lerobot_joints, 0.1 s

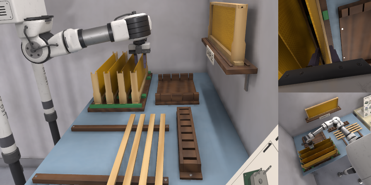R joints -2 97 -92 100 97 -86 13, 552 408 127, 0 0 -100, 100 -1 0, 32. Torso joints 645. Base. Camera 714 -818 458, -14 92 -36, 99 12 -7
{"j1.pos": -2.4, "j2.pos": 97.3, "j3.pos": -92.4, "j4.pos": 100.4, "j5.pos": 96.6, "j6.pos": -86.4, "j7.pos": 12.9, "grip.pos": 29, "t1.pos": 645.3, "forward.pos": 0.0, "left.pos": 0.0, "turn_left.pos": 0.0}

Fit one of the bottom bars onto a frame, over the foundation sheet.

{"j1.pos": -1.9, "j2.pos": 99.8, "j3.pos": -88.8, "j4.pos": 100.0, "j5.pos": 99.8, "j6.pos": -89.7, "j7.pos": 12.3, "grip.pos": 29, "t1.pos": 646.7, "forward.pos": -0.2, "left.pos": 0.0, "turn_left.pos": 0.0}
